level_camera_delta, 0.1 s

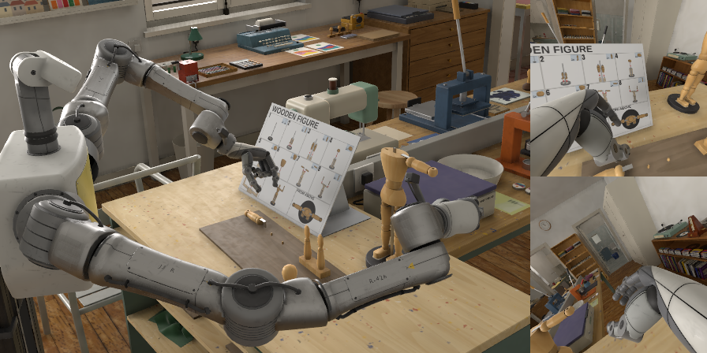R 350 658 1289, 0 39 92, 100 0 0, 39, tips 14 23 134, 26 78 136, 7 78 135, -11 43 71. L -37 809 1775, 31 82 -49, -85 0 -53, 22, tips 14 -24 134, 17 -77 136, 7 -47 80, -11 -43 71. Base. Camera 939, -2 40 91, 100 5 0

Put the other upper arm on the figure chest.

R500500500t500500500i500501499r500500500 L467533526499501500499t500500500i500500500m499500500r500500500 B500500500
